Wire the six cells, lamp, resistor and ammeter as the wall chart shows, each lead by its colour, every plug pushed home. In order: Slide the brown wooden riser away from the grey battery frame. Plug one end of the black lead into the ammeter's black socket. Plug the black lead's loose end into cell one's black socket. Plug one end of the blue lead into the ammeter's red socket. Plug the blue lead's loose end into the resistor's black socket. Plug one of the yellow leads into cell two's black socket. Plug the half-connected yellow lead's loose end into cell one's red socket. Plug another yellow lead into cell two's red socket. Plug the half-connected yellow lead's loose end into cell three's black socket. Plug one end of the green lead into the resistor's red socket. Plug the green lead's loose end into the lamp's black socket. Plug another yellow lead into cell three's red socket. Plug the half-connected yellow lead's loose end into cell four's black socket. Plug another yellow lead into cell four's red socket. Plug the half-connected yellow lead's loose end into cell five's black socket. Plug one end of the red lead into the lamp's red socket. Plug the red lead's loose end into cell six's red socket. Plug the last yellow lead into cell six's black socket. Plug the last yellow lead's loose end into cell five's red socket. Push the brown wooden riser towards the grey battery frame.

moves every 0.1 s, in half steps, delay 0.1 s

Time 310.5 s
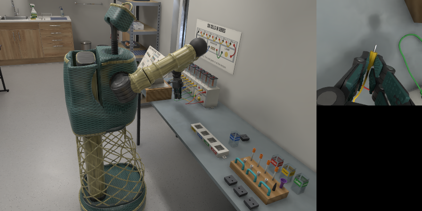C528 R556718711513599491557500582012e569590620

R523472510504568504500e498490493
R525472512504566504500
R523472513504566504500
R525472512506566503500e493482493
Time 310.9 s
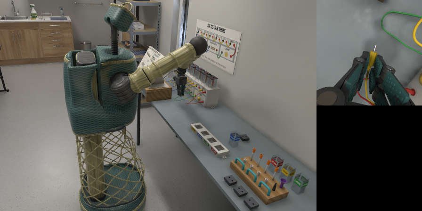C528 R562711713505599490590500543012e568587618

R523474513507566501500e493484493
R526476513507566501500e490480496
R526478513506566500500e487478502
R526482516506566497500e485478505
